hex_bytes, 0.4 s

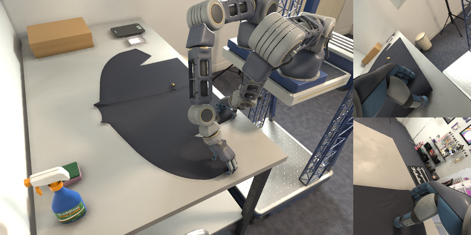R 167 730 551, 0 100 0, 75 0 -66, 60, tips 12 -1 105, 18 69 105, 3 73 105, -10 71 102. L 228 730 838, 9 99 10, 52 4 -85, 55, tips 13 -5 104, 18 -70 105, 4 -77 104, -10 -72 102. Camera 743, 0 67 74, 100 1 0

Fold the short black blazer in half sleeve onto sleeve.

7FE7B37FC8008008005548008008007FF7B48018017B38008017B18007FB7BF8008008008007FF8007CB80080084A8007FB83780580184D800
